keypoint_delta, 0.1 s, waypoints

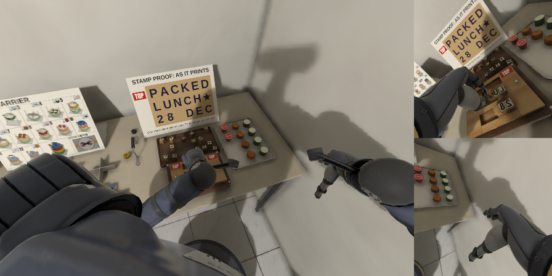R 328 449 208, 0 100 0, 49 0 87, 96, tips 15 -12 123, 21 106 124, 4 106 125, -13 107 122, -28 104 102. L -33 600 323, -3 99 12, 29 12 -95, 5, tips 15 -32 124, 16 -60 125, 7 -45 63, -10 -43 56, -22 -41 51. Base. Head 29 52. Camera 709, 0 79 61, 100 0 0

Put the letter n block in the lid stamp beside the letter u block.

R500500500 L500513501496498503500500493t501489497i502509497m500501500r500500500l501501501 B500500500
